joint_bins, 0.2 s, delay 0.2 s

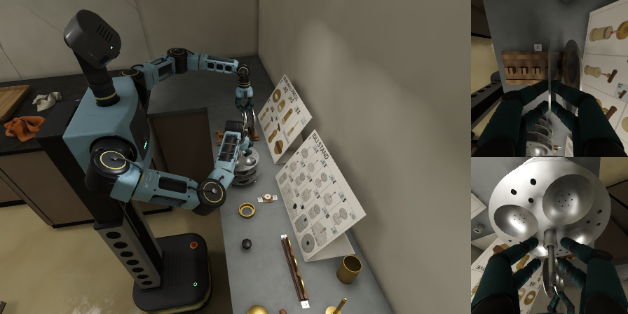R joints 57 8 -73 85 57 -70 -89, 467 130 150, 14 44 -88, -93 36 3, 32, tips 19 -24 131, 19 24 131, -19 22 130, -19 -22 130. L joints 84 59 -93 74 -90 82 15, 530 407 178, -2 0 -100, 100 0 -2, 0, tips 19 6 130, 19 -7 131, -19 -6 131, -19 7 131. Torso joints 829. Base. Camera 349 -734 945, 8 72 -69, 99 -15 -5

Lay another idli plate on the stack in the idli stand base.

128 137 130 141 129 124 131 72 128 128 128 128 128 128 128 128 128 128 128 128 133 129 130 130 129 135 129 0 128 128 128 128 128 128 128 128 128 128 128 128 128 128 128 128
